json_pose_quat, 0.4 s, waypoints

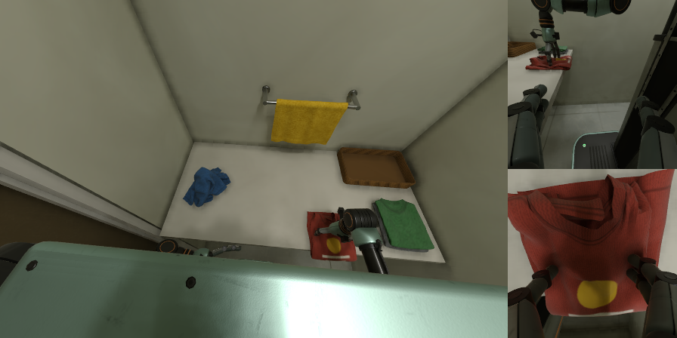R 304 -310 24, 0 0 -100, -3 -100 0, 101, tips 0 -59 145, 12 59 147, -12 59 147. L 140 88 83, -12 -97 -22, -99 12 0, 126, tips 0 74 146, 12 -73 147, -12 -73 147. Base. Head 5 57. Camera 120 6 790, 54 5 -84, 9 -100 0
{"right": {"position": [0.304, -0.310, 0.024], "rotation": [0.001, 1.000, -0.017, 0.000], "gripper": 0.101, "thumb": [0.000, -0.059, 0.145], "index": [0.012, 0.059, 0.147], "middle": [-0.012, 0.059, 0.147]}, "left": {"position": [0.140, 0.088, 0.083], "rotation": [0.467, 0.517, -0.587, 0.413], "gripper": 0.126, "thumb": [0.000, 0.074, 0.146], "index": [0.012, -0.073, 0.147], "middle": [-0.012, -0.073, 0.147]}, "base": [0.000, 0.000, 0.000], "head": [0.087, 0.995]}

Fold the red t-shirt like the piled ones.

{"right": {"position": [0.303, -0.311, 0.026], "rotation": [0.000, 1.000, -0.018, -0.002], "gripper": 0.100, "thumb": [0.000, -0.059, 0.146], "index": [0.012, 0.058, 0.147], "middle": [-0.012, 0.058, 0.147]}, "left": {"index": [0.012, -0.073, 0.146]}}
